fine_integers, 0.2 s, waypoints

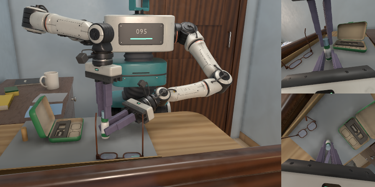R 494 -168 100, 1 0 -100, -76 -65 -1, 19. L 494 -168 43, 48 -84 -26, -87 -50 0, 26. Base. Camera 1250 -148 401, -95 12 -29, 13 99 0
49411,-16795,9995,-28496,13156,-110,1910,49441,-16800,4304,18213,-10559,13912,2591,0,0,0

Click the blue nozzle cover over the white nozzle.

49414,-16800,8931,-28504,13121,-35,1300,49428,-16842,4354,18184,-10577,13905,2194,0,1,0
